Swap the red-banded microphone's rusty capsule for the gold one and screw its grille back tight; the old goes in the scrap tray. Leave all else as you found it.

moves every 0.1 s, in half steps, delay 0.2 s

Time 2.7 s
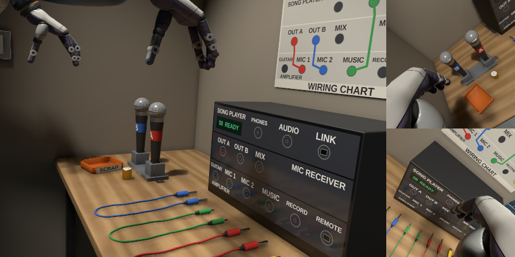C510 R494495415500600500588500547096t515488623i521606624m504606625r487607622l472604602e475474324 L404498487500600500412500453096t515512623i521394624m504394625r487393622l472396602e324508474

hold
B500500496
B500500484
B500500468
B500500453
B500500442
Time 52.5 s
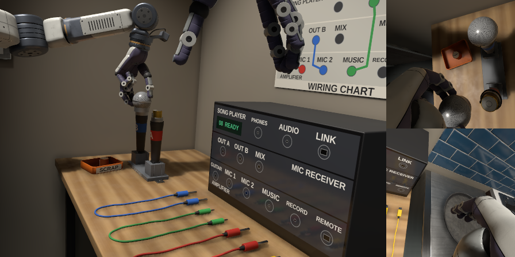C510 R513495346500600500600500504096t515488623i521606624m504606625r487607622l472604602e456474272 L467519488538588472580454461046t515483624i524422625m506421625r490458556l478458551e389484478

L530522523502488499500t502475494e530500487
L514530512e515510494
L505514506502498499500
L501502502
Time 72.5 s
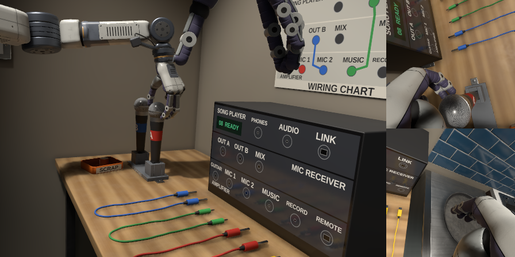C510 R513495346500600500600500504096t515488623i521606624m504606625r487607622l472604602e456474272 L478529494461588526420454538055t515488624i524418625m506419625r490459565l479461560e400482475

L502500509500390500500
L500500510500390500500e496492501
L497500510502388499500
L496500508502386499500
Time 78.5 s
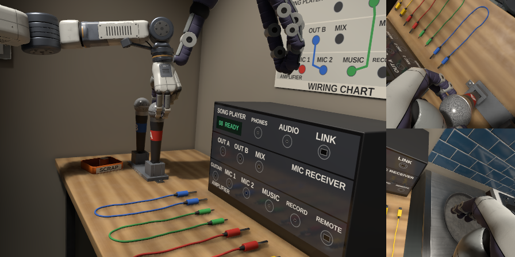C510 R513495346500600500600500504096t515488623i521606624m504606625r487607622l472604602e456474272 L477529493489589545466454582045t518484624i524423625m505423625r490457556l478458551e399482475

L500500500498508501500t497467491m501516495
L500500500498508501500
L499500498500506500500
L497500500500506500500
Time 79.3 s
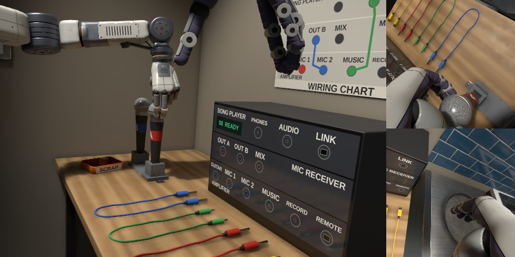C510 R513495346500600500600500504096t515488623i521606624m504606625r487607622l472604602e456474272 L477529493495589546475454585046t518484624i524423625m506424626r490457556l478458551e399482475

hold
hold
hold
Lt495479495i499511498m501510497
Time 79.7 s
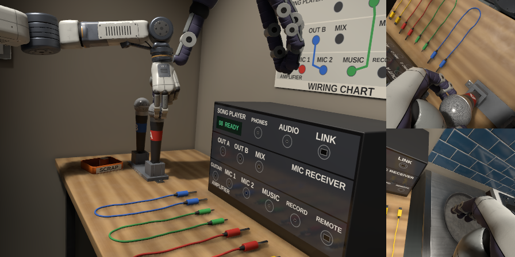C510 R513495346500600500600500504096t515488623i521606624m504606625r487607622l472604602e456474272 L477529493494588546473454584046t517484624i524423625m505423626r490457556l478458551e399482475

Lt499495500i500503500m500503500
Lt500502500i500498500m500499500
Lt500503500i500496500m500497500
Lt499507500i500494500m500493500r500501501l500500501
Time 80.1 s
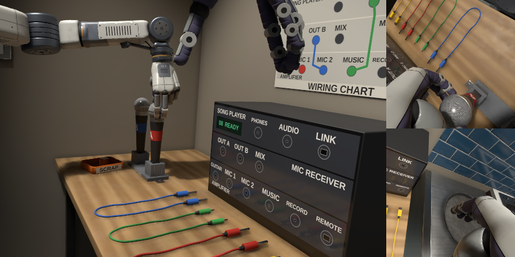C510 R513495346500600500600500504096t515488623i521606624m504606625r487607622l472604602e456474272 L477529493494588546473454585048t518485625i524422626m505423626r490457556l478458551e399482475

Lt498507500i500494500m501493500r500502504l500501503
Lt498503500i500498500m501496500l501503504
Lm501500500r500502506l501502505
L499494496t499501500i500498500m500498500r500500504l500501503
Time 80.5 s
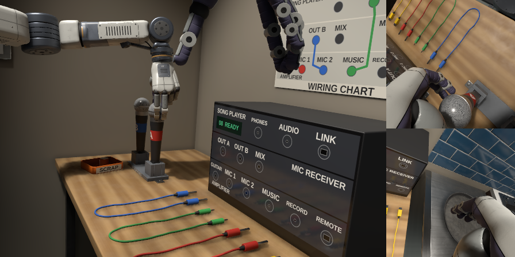C510 R513495346500600500600500504096t515488623i521606624m504606625r487607622l472604602e456474272 L477529493494589546474454585061t517492625i524416626m506416626r490458558l478459553e399482475

L502474486r500500504l500500502
L499456476r500500502l500500502
L491446464r500500502
L474442455500498503500t499509500i500492500m500491500r500500502l500500502
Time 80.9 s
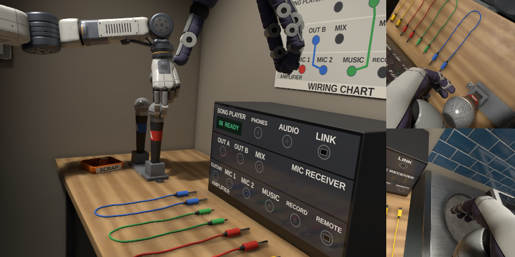C510 R513495346500600500600500504096t515488623i521606624m504606625r487607622l472604602e456474272 L477524491494589546474454585064t516492625i524414626m506414626r490459564l478461557e399481475

L455446446499498506500t499511500i500490500m500490500
L440452443498496507500r500501501l501500501
L433454440496496505500
L437458445496496505500
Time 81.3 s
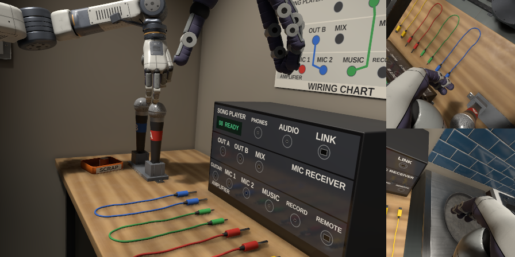C510 R513495346500600500600500504096t515488623i521606624m504606625r487607622l472604602e456474272 L470513481492588546474453585081t515501625i524405626m506405626r490459565l478461559e395479477

L448466454498498507500
L466478468498498507500
L485490484
hold
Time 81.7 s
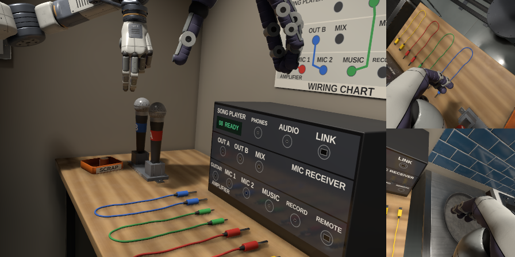C510 R513495346500600500600500504096t515488623i521606624m504606625r487607622l472604602e456474272 L457505469487589544474454585085t515504625i524404626m506404626r491460566l479461559e386477480

hold
L498500501
hold
hold
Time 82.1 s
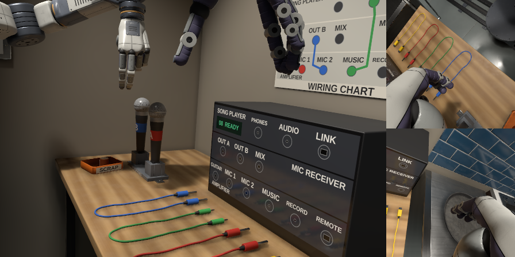C510 R513495346500600500600500504096t515488623i521606624m504606625r487607622l472604602e456474272 L457504469486589544474454585085t515504625i524404626m506404626r491460566l479461559e385477480

hold
hold
hold
hold
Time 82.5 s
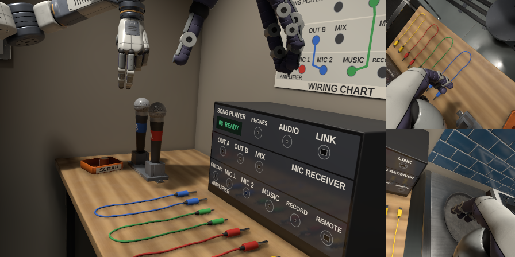C510 R513495346500600500600500504096t515488623i521606624m504606625r487607622l472604602e456474272 L456504469486589544474454585085t515504625i524404626m506404626r491460566l479461559e385477480

hold
hold
hold
hold
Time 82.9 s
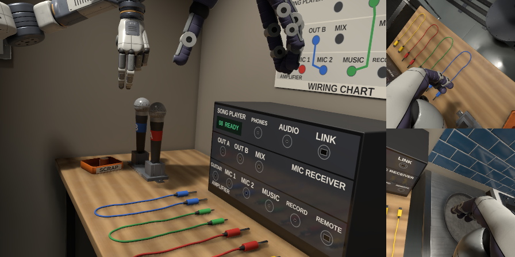C510 R513495346500600500600500504096t515488623i521606624m504606625r487607622l472604602e456474272 L456504469486589544474454585085t515504625i524404626m506404626r491460566l479461559e385477480

hold
hold
hold
hold
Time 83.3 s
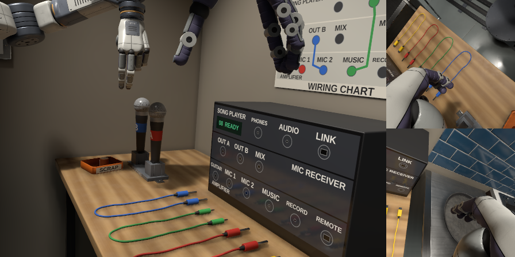C510 R513495346500600500600500504096t515488623i521606624m504606625r487607622l472604602e456474272 L456504469486589544474454585085t515504625i524404626m506404626r491460566l479461559e385477480

done
